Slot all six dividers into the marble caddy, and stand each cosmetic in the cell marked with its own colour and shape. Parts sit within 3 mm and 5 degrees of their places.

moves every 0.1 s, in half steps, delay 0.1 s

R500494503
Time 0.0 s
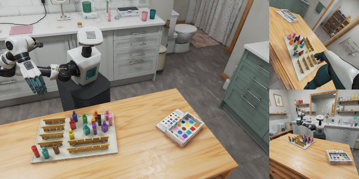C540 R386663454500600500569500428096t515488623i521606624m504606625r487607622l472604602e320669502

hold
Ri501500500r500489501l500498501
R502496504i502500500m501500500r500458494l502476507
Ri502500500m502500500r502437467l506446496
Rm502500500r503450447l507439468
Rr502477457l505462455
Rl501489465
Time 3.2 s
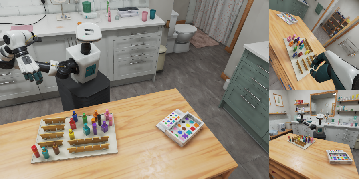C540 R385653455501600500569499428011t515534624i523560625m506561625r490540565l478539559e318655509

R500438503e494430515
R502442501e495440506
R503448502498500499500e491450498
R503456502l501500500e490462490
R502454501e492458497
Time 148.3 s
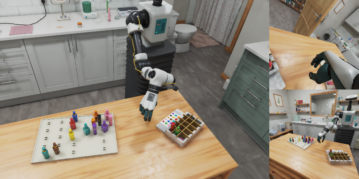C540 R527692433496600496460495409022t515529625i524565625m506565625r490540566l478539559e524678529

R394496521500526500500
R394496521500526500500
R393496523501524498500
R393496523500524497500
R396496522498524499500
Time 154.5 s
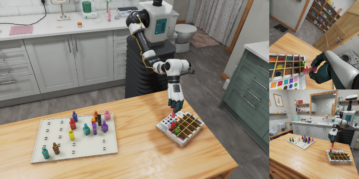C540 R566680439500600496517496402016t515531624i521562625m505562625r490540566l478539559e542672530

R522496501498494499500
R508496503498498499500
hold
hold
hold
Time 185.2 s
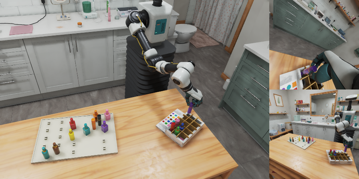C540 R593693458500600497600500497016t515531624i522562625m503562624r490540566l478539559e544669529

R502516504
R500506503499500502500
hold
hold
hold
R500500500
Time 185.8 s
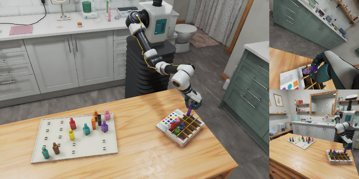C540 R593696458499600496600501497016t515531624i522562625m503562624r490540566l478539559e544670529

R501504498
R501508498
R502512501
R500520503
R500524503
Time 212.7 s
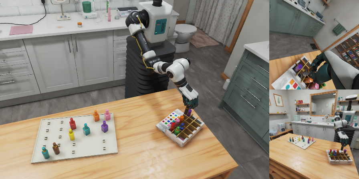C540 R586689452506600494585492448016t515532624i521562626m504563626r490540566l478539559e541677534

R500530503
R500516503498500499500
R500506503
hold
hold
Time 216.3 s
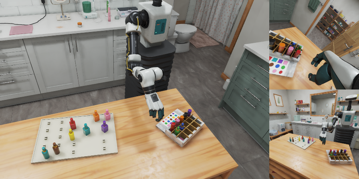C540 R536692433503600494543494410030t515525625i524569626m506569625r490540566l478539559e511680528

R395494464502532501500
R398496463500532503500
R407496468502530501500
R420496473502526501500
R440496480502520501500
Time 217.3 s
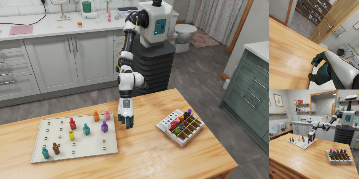C540 R503692421500600497508497400030t515525625i524569626m506569625r490540566l478539559e494672522

hold
B500498499
B500493498
B501485497
B502477495
R496500499 B502469493
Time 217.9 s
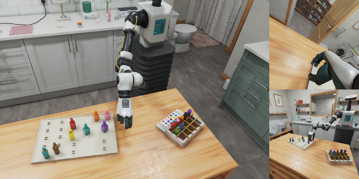C540 R500692420500600496508496400030t515525625i524569626m506569625r490540566l478539559e491672521

B502463491
B502458490
B503454490
B503450489
B503448488
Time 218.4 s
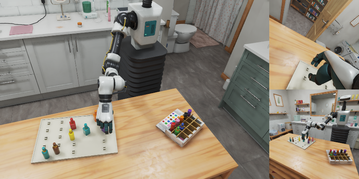C540 R472692411500600496504496400030t515525625i524569626m506569625r490540566l478539559e465672511

B503446487
B503447488
B502449488
B502452489
B502456490
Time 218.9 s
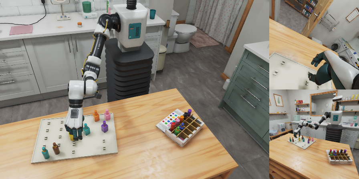C540 R441693402500600497500497400030t515525625i524569626m506569625r490540566l478539559e441672503

B502461491
B502467492
B502474494
B501482496
B501490498
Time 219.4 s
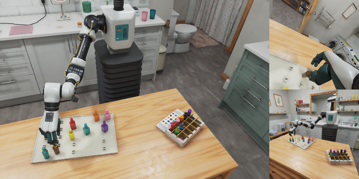C540 R417693396500600497497497400030t515525625i524569626m506569625r490540566l478539559e421672497

hold
hold
hold
hold
hold
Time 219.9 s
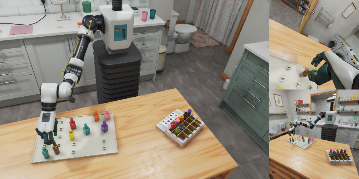C540 R415692395500600497497497400030t515525625i524569626m506569625r490540566l478539559e418672496

R499498502
hold
hold
hold
hold
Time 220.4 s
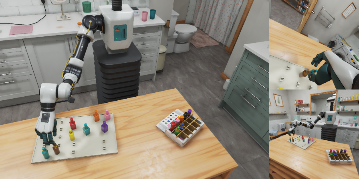C540 R415692395500600497497497400030t515525625i524569626m506569625r490540566l478539559e418672496

hold
hold
R498512506
R497528508
R497544508
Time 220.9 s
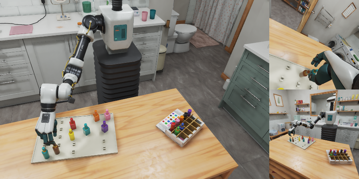C540 R415695395500600497497497400030t515525625i524569626m506569625r490540566l478539559e418673497

R499548504
R500542503
R502524501
R500510503
R502500504
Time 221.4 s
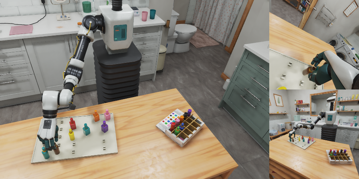C540 R414705396500600497497497400030t515525625i524569626m506569625r490540566l478539559e418676499

hold
hold
hold
Rt501512500i498493500m497493501
hold
Ri498493500m498492501
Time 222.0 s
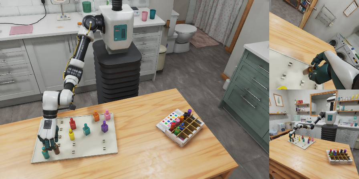C540 R414705396500600497497497400021t516530625i522566626m505566626r490540566l478539559e418676500

Ri499492500m500493500
hold
Ri500496499
Ri500495498
Rt500503499
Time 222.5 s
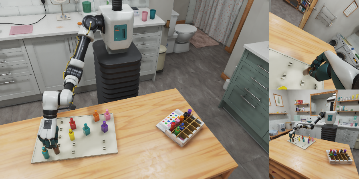C540 R414705396500600497497497400007t516535625i521558626m504558626r490540566l478539559e418676500

Rt499504498i499494497
Rt499505498
Rt500506497m500499499
Rt501507498i499496500
hold
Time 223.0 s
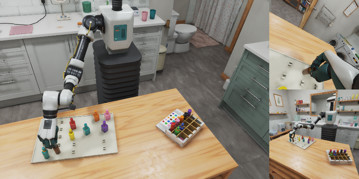C540 R414705396500600497497497400006t514536624i521556624m504558626r490540566l478539559e418676500

R500488503
R500474503500502500500
R506446502498508499500
R513420502500514500500
R530404503500518500500
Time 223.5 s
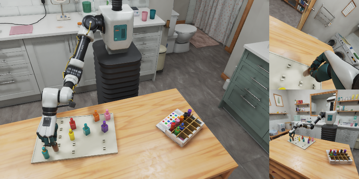C540 R415696396500600496492496400006t514536624i520556626m504558625r490540566l478539559e419674498

R554404501500524500500
R583422499500528500500
R603448499500530500500
R614472501502530501500
R618486499502528501500
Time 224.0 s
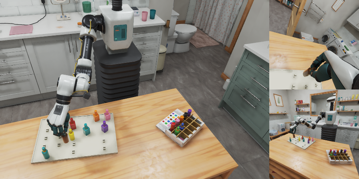C540 R433680395500600496470496405006t514536624i520556626m504558625r490540566l478539559e435670492

R613492499499526502500
R602496501499524502500
R580496503500518500500
R554496501500512500500
R532496501500508500500
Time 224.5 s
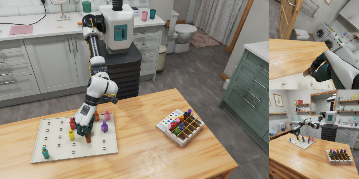C540 R458679395498600497452496412006t514536624i520556626m504558625r490540566l478539559e459664491

hold
hold
hold
B500503504
B498509514
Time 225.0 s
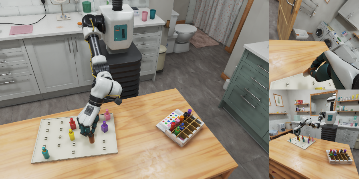C540 R460679394498600497450496414006t514536624i520556626m504558625r490540566l478539559e462662491

R505496504 B496519528
B494529543
B492537555
B490542564
B489546569
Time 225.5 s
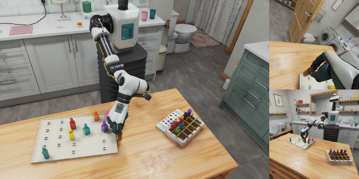C540 R500679401499600497463497407006t514536624i520556626m504558625r490540566l478539559e483663496

B489548573
B489547572
B489543567
B490539560
B493532549
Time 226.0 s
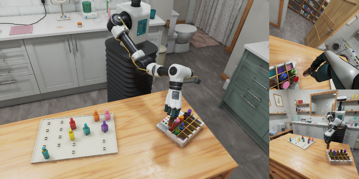C540 R564679427499600496488496401006t514536624i520556626m504558625r490540566l478539559e524663514

B495524536
B497513520
hold
hold
hold
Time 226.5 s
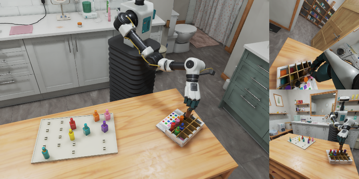C540 R585679439500600496497496400006t514536624i520556626m504558625r490540566l478539559e540662525

hold
hold
hold
hold
hold
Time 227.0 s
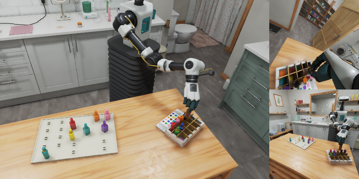C540 R585679440500600496497496400006t514536624i520556626m504558625r490540566l478539559e540662525

hold
hold
hold
hold
hold
hold
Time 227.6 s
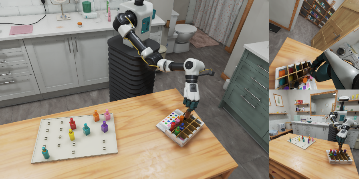C540 R585679439500600496497496400006t514536624i520556626m504558625r490540566l478539559e540662525

hold
R502504501497500498500
R504516498494500498500
R504540501494500498500
R502554501495500496500
R499558504497500498500
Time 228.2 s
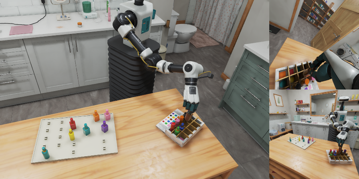C540 R585685439501600493497493400006t514536624i520556626m504558625r490540566l478539559e539665526

R499546502
R500532503
R500516503498500499500
R499506504
hold
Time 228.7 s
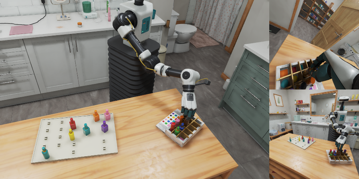C540 R585695439502600492497492400006t514536624i520556626m504558625r490540566l478539559e537670528

hold
hold
R500506503
R500516503
R499524502
R499524502
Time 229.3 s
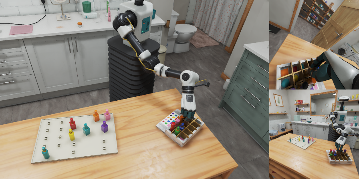C540 R585699439503600492497492400006t514536624i520556626m504558625r490540566l478539559e536671529

R499522502
R499518504
R499512504
R499506504
R500500503
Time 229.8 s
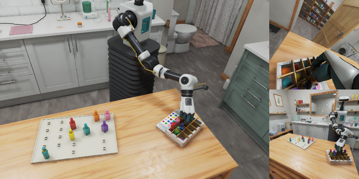C540 R585704439503600492497492400006t514536624i520556626m504558625r490540566l478539559e535672529

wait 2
Rt500501500i501500500
Rt501500500i500499500m500499500
Rt500498500i499502500m500502500
Rt500496500i499504500m499505500
Rt500493500i500510500m500508500
Rt501493500i502509500m502506500
Rt501496500i503505500
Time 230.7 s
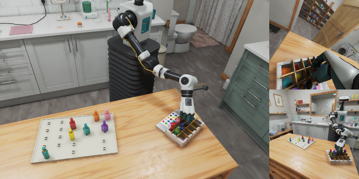C540 R585704439503600492497492400015t514532624i520561626m503562625r490540566l478539559e535672529

Ri503500500
Rm501500500
hold
R500488503t500501500
R500474503500498500500
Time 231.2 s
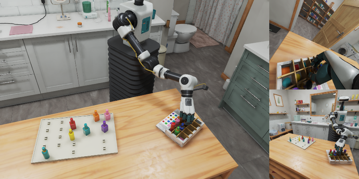C540 R585704439503600492497492400023t515528624i523565626m506566625r490540566l478539559e535672529

R498454503502494501500
R490438503505490504500
R483442502505488504500
R482462504505488504500
R485484504503490502500
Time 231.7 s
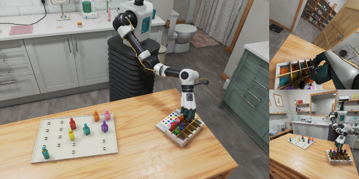C540 R584694439501600494503494400022t515529624i523565626m506565625r490540566l478539559e536670527

hold
hold
hold
hold
B499497493
B498491481
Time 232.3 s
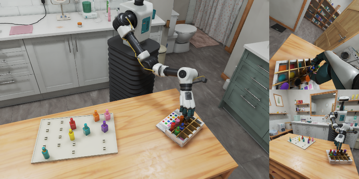C540 R582692439501600496507496400022t515529624i523565626m506565625r490540566l478539559e534671526

B497484467
B496477455
B495472445
B493468436
B492464429
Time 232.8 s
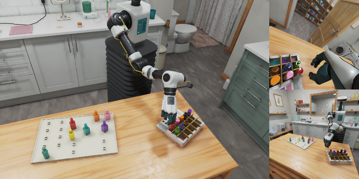C540 R551692426500600496494496400022t515529624i523565626m506565625r490540566l478539559e515671519

R501494506500500500500 B491463426
B491462423
B491464426
B492465429
B493468436
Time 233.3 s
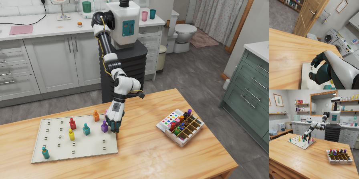C540 R475692413499600496465496407022t515529624i523565626m506565625r490540566l478539559e466671512

B494472443
B495477454
B497483466
B498489478
hold
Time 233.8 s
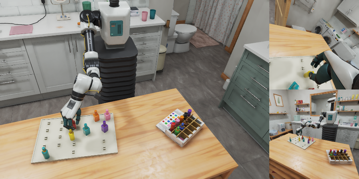C540 R433692415498600496449496414022t515529624i523565626m506565625r490540566l478539559e444671514

hold
B500500500
hold
hold
hold
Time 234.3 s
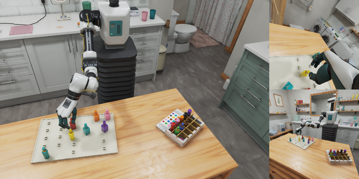C540 R429692416498600497448496415022t515529624i523565626m506565625r490540566l478539559e441671515

hold
hold
hold
hold
R501512506
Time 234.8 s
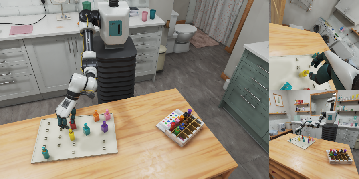C540 R429692416498600497448496415022t515529624i523565626m506565625r490540566l478539559e441671515

R501530506
R501548506
R502552504
R502540504
R502526504
